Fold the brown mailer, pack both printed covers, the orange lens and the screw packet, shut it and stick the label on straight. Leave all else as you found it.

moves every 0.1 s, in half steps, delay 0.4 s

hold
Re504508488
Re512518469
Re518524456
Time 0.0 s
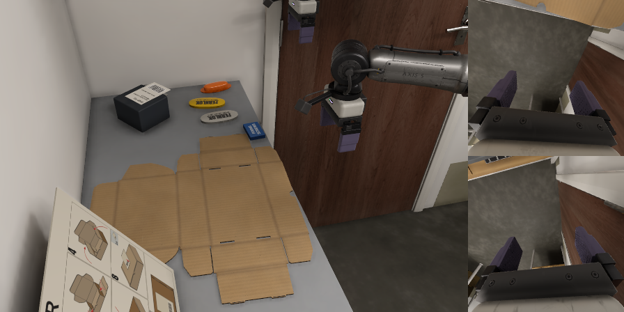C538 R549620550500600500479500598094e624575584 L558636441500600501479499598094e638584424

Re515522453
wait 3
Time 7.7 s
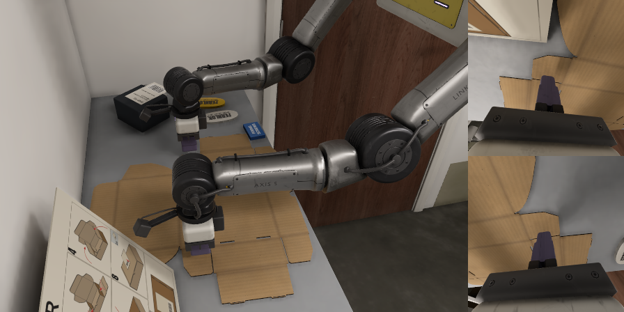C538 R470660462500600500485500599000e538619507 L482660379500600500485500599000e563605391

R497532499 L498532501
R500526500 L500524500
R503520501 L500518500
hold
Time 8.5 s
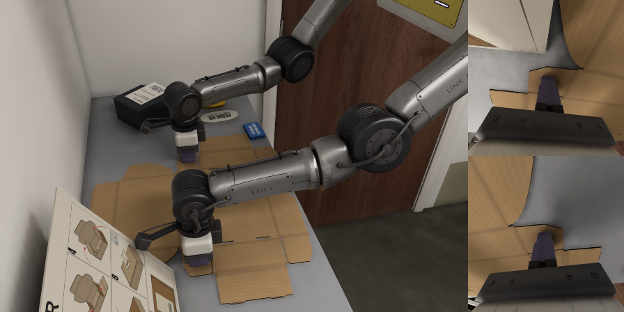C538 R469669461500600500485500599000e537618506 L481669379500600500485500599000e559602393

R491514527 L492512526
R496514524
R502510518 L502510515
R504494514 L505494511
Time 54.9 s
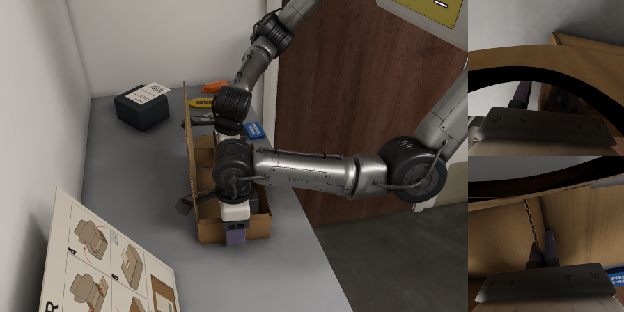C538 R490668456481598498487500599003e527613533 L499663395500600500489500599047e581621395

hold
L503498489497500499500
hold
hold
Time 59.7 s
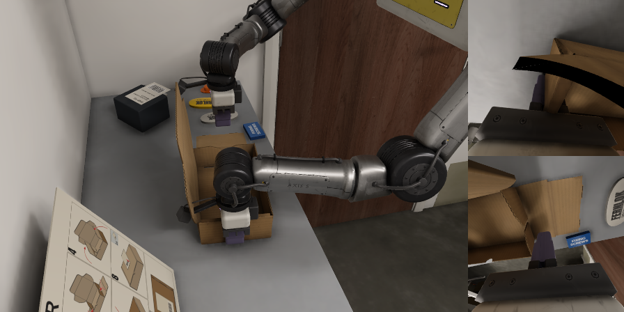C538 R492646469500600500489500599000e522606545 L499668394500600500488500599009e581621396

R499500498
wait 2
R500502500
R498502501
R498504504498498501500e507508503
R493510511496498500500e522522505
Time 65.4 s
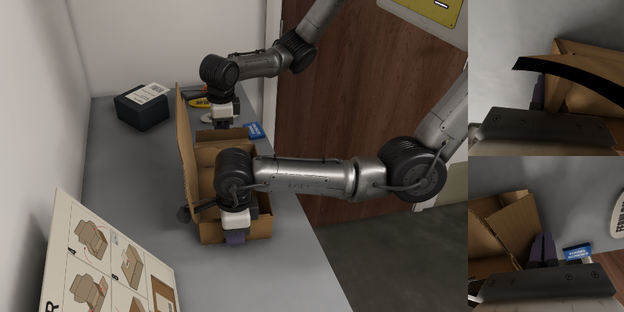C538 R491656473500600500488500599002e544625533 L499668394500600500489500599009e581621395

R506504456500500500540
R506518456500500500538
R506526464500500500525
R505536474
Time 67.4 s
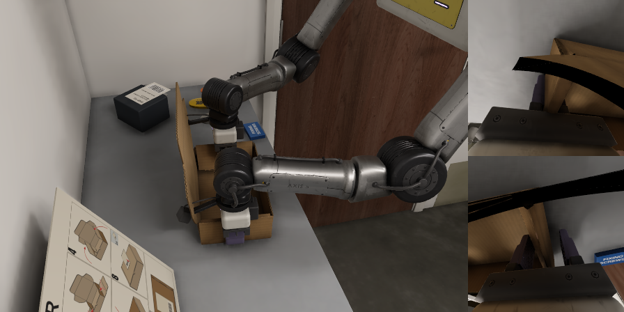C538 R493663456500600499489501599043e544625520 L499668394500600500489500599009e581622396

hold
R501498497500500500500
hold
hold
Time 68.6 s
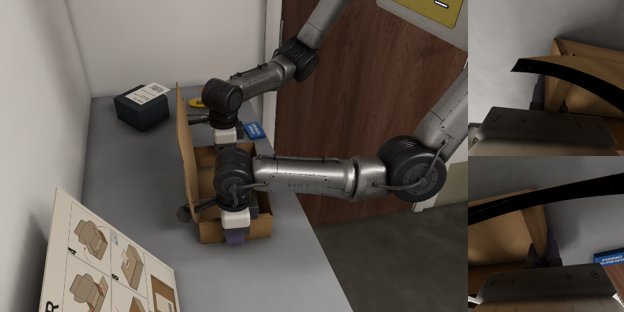C538 R493664456500600500488500599008e544625520 L499668394500600500488500599009e581621396

R507536500
R507536500
R507534500498500501515
hold
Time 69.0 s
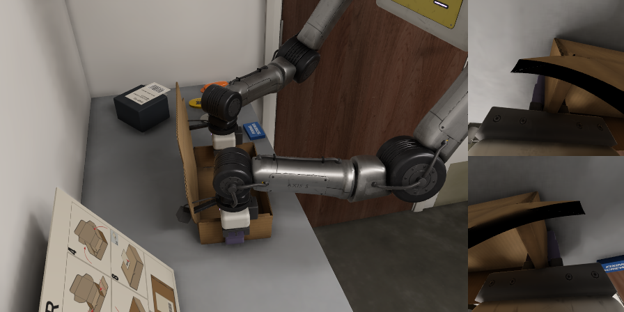C538 R492668456500600501488499599009e544625519 L499668394500600500488500599009e581621396

R507532500500500500500
hold
hold
hold
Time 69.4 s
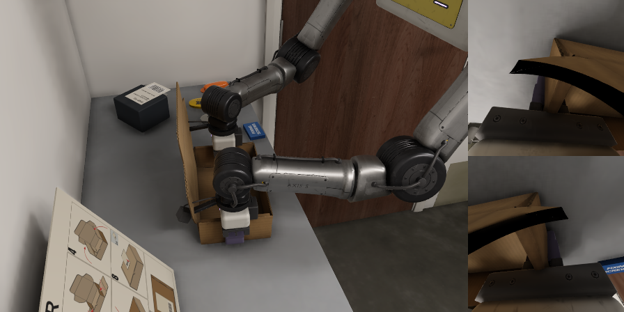C538 R492668456500600500488500599009e545626519 L499668394500600500488500599009e581621396

hold
hold
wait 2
R507522503 L506504501
R507512503 L504502502
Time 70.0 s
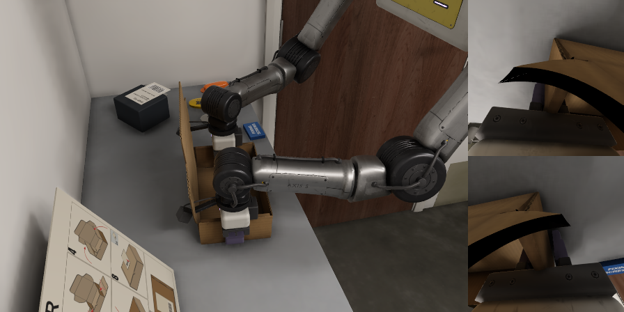C538 R492669456500600499488501599025e545626519 L499668394500600500488500599009e581621396

R505502504
R505496504 L506500501
R501496509500492500500 L515500509500494500500
R496500512500486500500 L524502516500488500500
R493500516500484500500e487492520 L530502522500484500500
R495500515500484500500 L531500520499482498500
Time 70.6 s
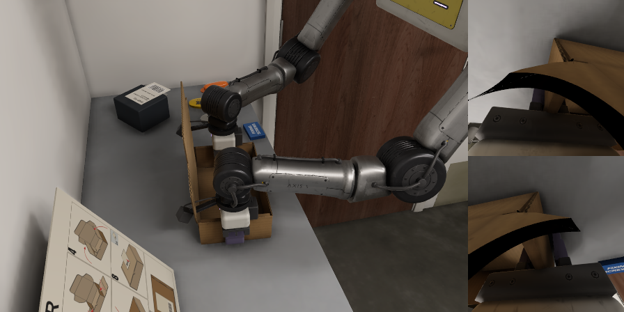C538 R492668456500600500488500599025e545626519 L499668394500600500488500599009e581622396

R494500513500484500500 L531502523500482500500
R494502513500482500500 L531502523500484500500
R496502512500482500500 L531502523500484500500
R496500512500484500500 L529502524500484500500
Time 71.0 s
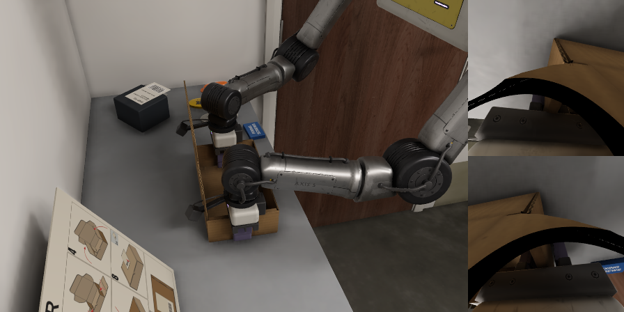C538 R492668458500600500480500598025e543625522 L504668397500600500481500598009e585625397

R496500512500484500500 L528500523499484498500
R495500510500486500510 L524500520499486498525
R496500505500492500500 L515500512500492500500
R498498501
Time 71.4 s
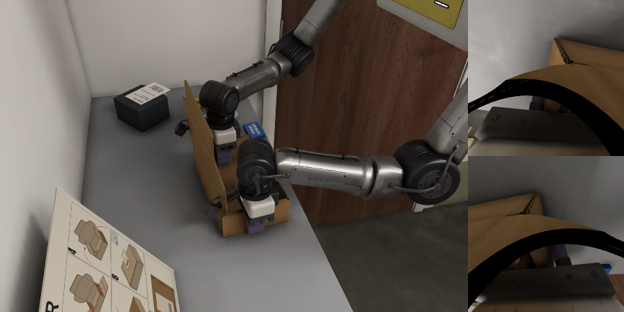C538 R491668461500600500467500594025e541624525 L511668402500600500468500595009e592628401

hold
R500498500 L500500500499500498500
hold
R500498500 L500500500
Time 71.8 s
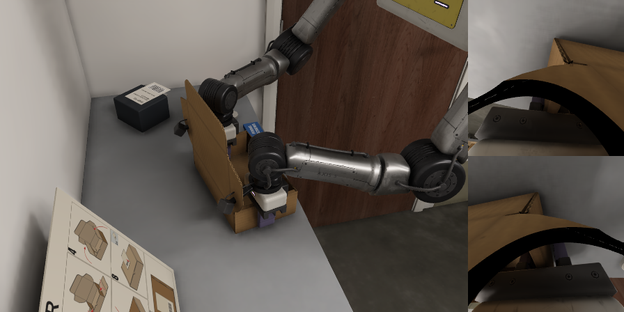C538 R490667463500600500458500591025e540623528 L515668406500600500459500591012e597631405

hold
hold
hold
hold
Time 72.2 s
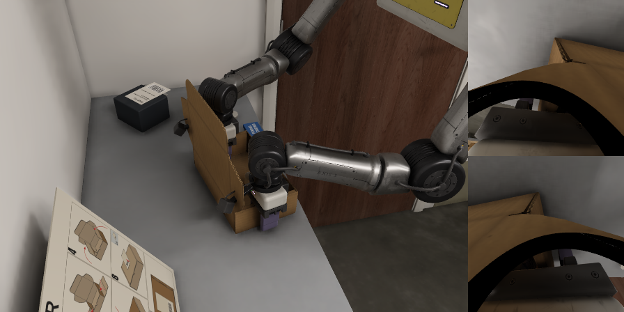C538 R490667463500600500458500591035e540623528 L516668406501600500458500591034e596631405

hold
L497500499
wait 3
L500498500
R500490500e500490500 L500488500e502490499
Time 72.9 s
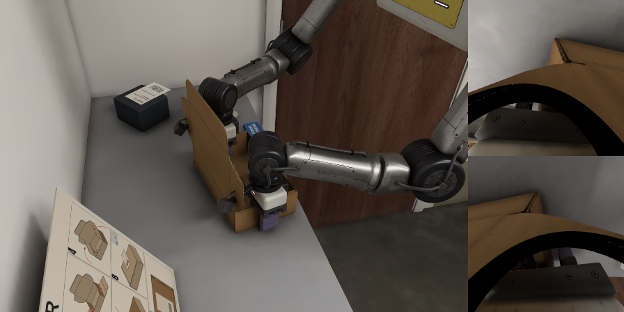C538 R490667463500600500458500591035e540623528 L515668406501600500459500591034e596631405

R500472500e500472500 L500474500e502474499
R500458500e498460501 L500460500e500460500
R500456500e498458501 L498456501e500458500
R500462500e500460500 L500460500e500460500
R500474500e502468499 L500474500e503468501
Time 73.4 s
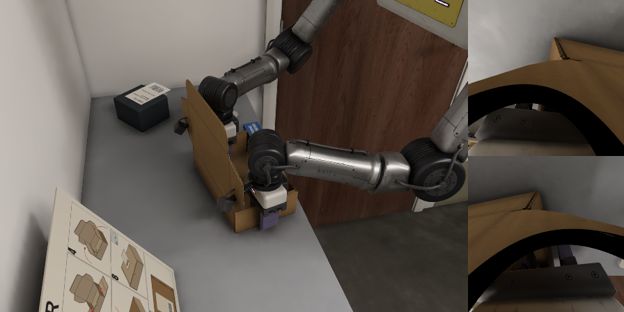C538 R490665463500600500458500591035e540623528 L515666406501600500459500591034e596630405

L500490500
hold
hold
hold
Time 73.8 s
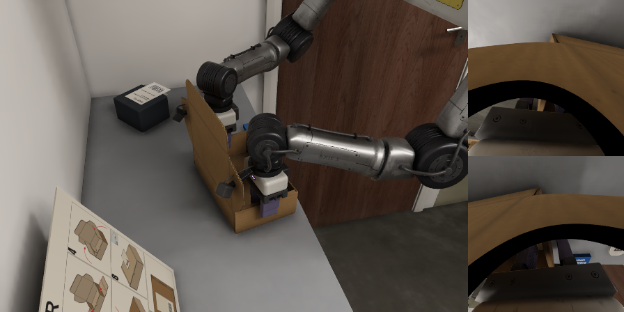C538 R490656463500600500458500591035e540614528 L515656406501600500459500591034e596621405

hold
R504480502 L507476503
R509460506500500500540 L515450502
R506444517500500500540 L524434490
R501438532500502500540 L532430471
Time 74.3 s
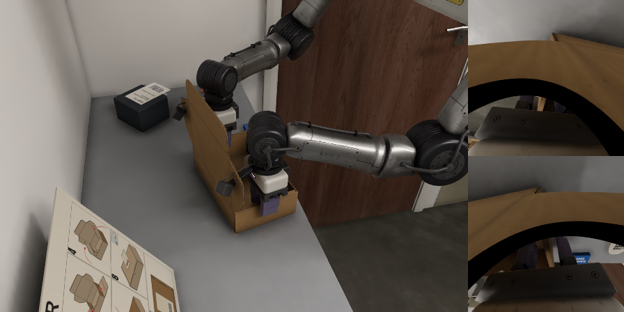C538 R490655463500600500458500591035e540612528 L515656406501600500459500591034e596619405

R491456555500504500540 L543446445500500500500
R486482577502506499540 L554468427e543500440
R485496587502506499535 L558478419500500500500e551492412
R483498583500506500500 L557478420e553484404
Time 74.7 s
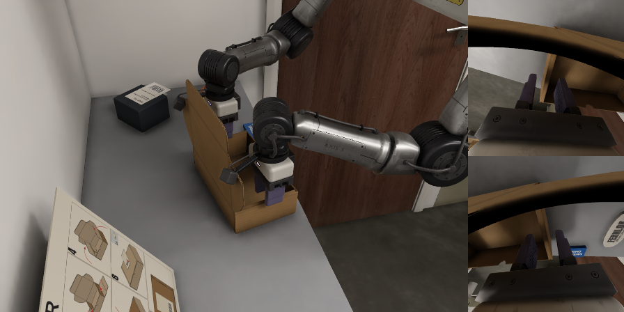C538 R491648465500600500458500591035e540612530 L518647406500600500459500591034e597620404

R484498569 L548480433e547484424
R489498554500504500500 L537486449e536486447
R495500529 L520492471
R498500508
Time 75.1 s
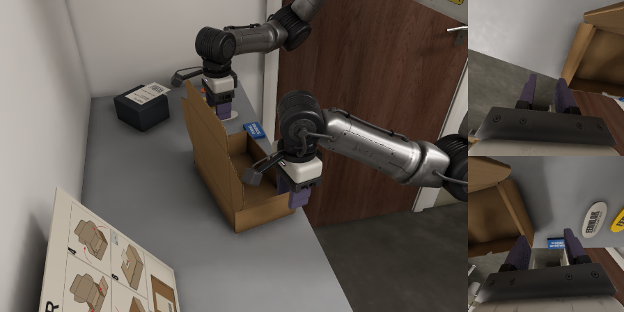C538 R489642480500600500462500592064e540610542 L529638392500600500459500591034e606619391

hold
hold
hold
hold
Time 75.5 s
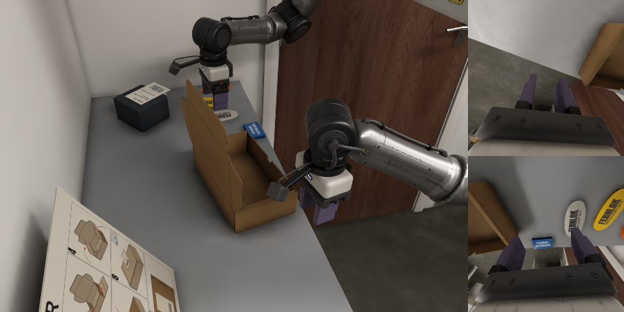C538 R486641492500600500464500593081e541609551 L537634380499600500459500591034e614617379

R499502503
R498510515500502500500e514508503
R498524539498506501500e533518508
R500540561497510499500e552524512
R505548580500512500500e561526514
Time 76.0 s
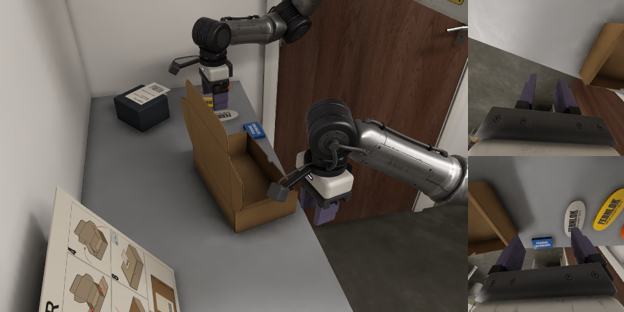C538 R486641492500600500464500593081e541609551 L537634380500600500459500591034e614617379

R506546581502512499500e558524514
R508536566502510499500e544516510
R504518537e526508508
R501506513
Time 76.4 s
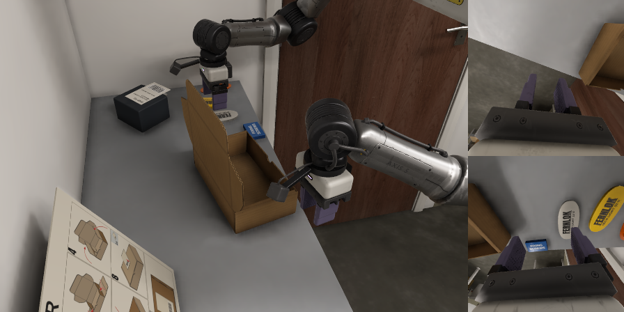C538 R486646500500600499468501595081e548612552 L537634380500600500459500591034e614617379

hold
L500500500
hold
hold
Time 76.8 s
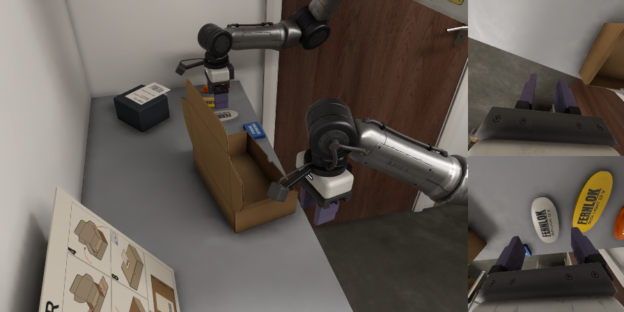C538 R487654514500600499475501597081e557616555 L537634380500600500459500591034e614617379

hold
R499498498
hold
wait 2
R503522498
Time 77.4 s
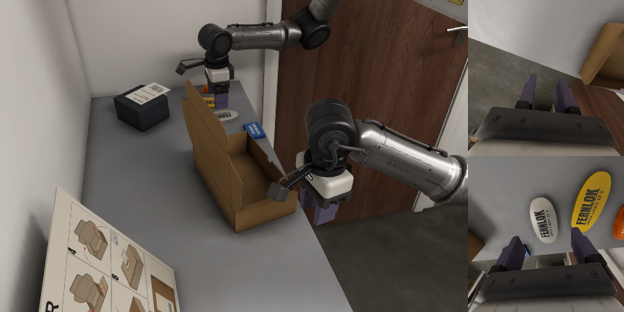C538 R487654514500600500475500597081e557616555 L537634380500600500459500591034e614617379

R502544496501498502500
R505556497
R503554498500498500500
R500546500
R497534499
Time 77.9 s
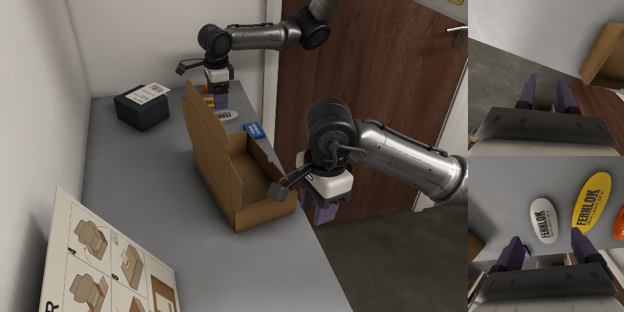C538 R487655513500600500475500597081e558616554 L537634380500600500459500591034e614617379

R499516498
R500504500
hold
R501500502500500500460
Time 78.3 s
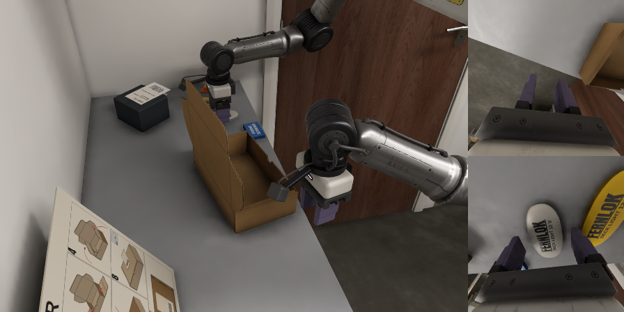C538 R488667513500600500473500596081e559617553 L537634380500600500459500591034e614617379

R500500500500500500460
R500500500500500500460
R500500500500500500460
R500500500500500500460
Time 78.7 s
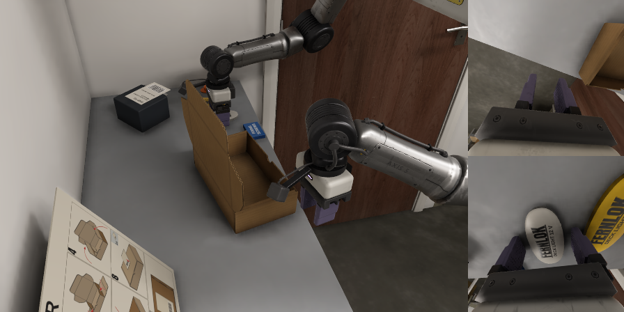C538 R488669513500600500473500596081e559617552 L537634380500600500459500591034e614617379

R500500500500500500460
R500500500500500500490
R500500500500500500490
R500500500500500500490
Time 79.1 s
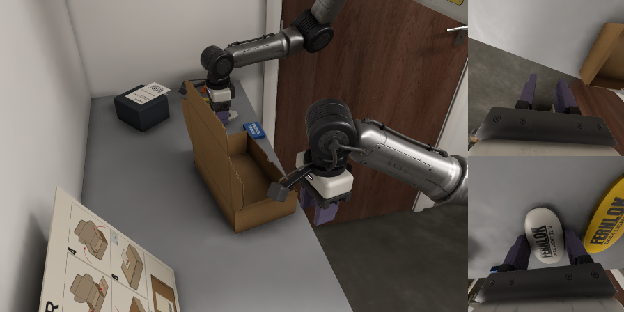C538 R488669513500600500473500596058e559617552 L537634380500600500459500591034e614617379

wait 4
R500470500
R501440497
R499416491
R501412476500498500500
R506432442500496500500
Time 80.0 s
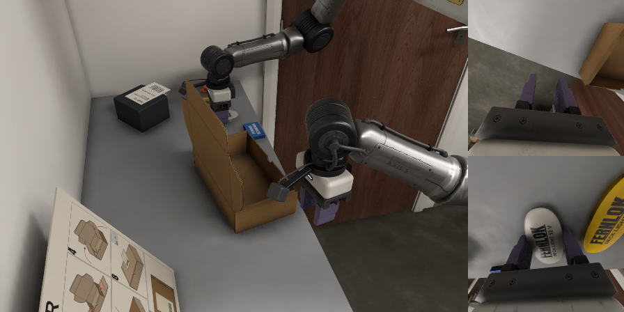C538 R488668513500600500473500596054e559617552 L537634380500600500459500591034e614617379

R514462412499494498500
R517480395499492498500
R516486393500492500500
R515490394500492500500
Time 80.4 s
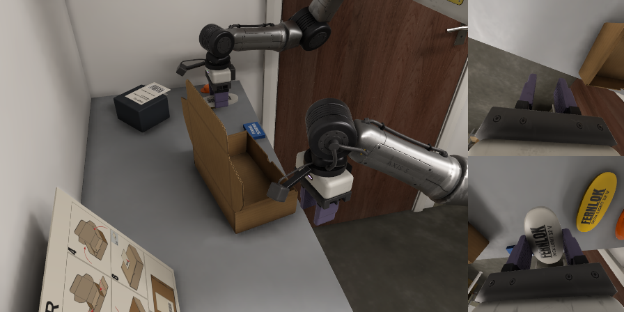C538 R488651509499600500472500596054e557616553 L537634380500600500459500591034e614617379

R515490394500492500500
R517492395500492500500
R517492395500492500500
R520498399500492500500
